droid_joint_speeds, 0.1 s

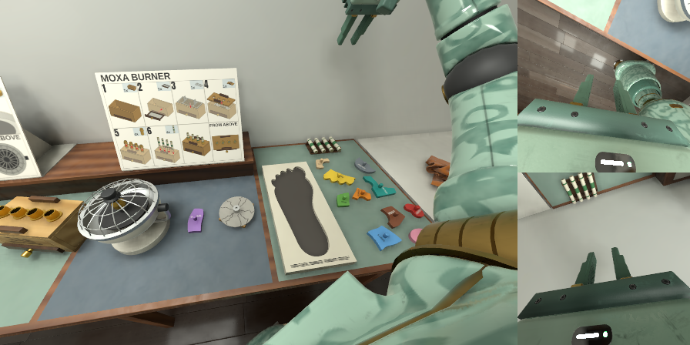R joints 123 64 -68 69 116 -131 -111, 546 -569 433, 48 -22 -85, 42 91 0, 29. L joints 1 118 19 122 147 -100 56, 385 364 260, 0 2 -100, -20 -98 -2, 38. Torso joints 268. Base. Head -32 45. Camera 165 -44 506, 60 -37 -70, -52 -85 0

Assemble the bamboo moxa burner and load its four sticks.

[0.00, -0.03, -0.01, -0.02, -0.01, 0.00, 0.00, 0.73, -0.03, 0.00, 0.01, -0.03, -0.01, 0.01, -0.03, 0.66, 0.000, -0.019, -0.036, 0.00, 0.00, 0.00]
